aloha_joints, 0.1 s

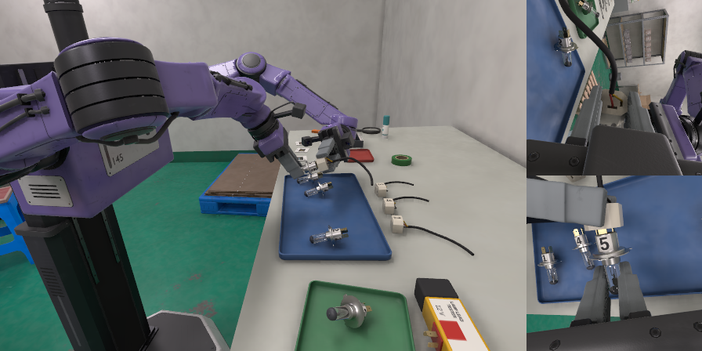R joints 107 14 77 105 52 76 70, 489 89 114, 47 25 -85, 15 -97 -20, 15. L joints 107 33 39 70 58 -92 -23, 558 99 133, -20 -97 -13, -34 -6 94, 29. Torso joints 660. Camera 571 -573 382, -22 90 -38, 97 21 -7
[1.861, 0.571, 0.682, 1.229, 1.008, -1.610, -0.396, 0.31, 1.870, 0.247, 1.350, 1.831, 0.914, 1.318, 1.230, 0.16, 0.660]

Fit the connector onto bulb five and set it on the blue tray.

[1.884, 0.616, 0.669, 1.321, 1.002, -1.518, -0.475, 0.01, 1.870, 0.247, 1.350, 1.822, 0.910, 1.313, 1.225, 0.00, 0.660]
